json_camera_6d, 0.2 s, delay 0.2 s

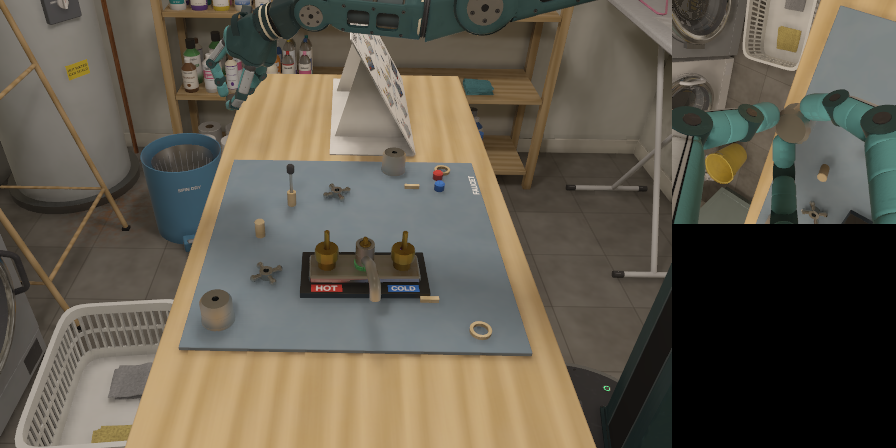R -194 -237 1102, -43 65 63, 87 49 8, 22, tips 0 -13 148, 19 11 151, -19 11 151. Base. Camera 680, 1 -80 -60
{"arm": {"position": [-0.194, -0.237, 1.102], "rotation": [0.257, -0.579, 0.773, 0.866, 0.493, 0.081], "gripper": 0.022, "thumb": [0.000, -0.013, 0.148], "index": [0.019, 0.011, 0.151], "middle": [-0.019, 0.011, 0.151]}, "base": [0.000, 0.000, 0.000]}

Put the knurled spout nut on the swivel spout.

{"arm": {"position": [-0.188, -0.234, 1.094], "rotation": [0.253, -0.576, 0.777, 0.857, 0.506, 0.096], "gripper": 0.007, "thumb": [0.000, -0.011, 0.147], "index": [0.005, 0.004, 0.144], "middle": [-0.005, 0.004, 0.145]}, "base": [0.000, 0.000, 0.000]}
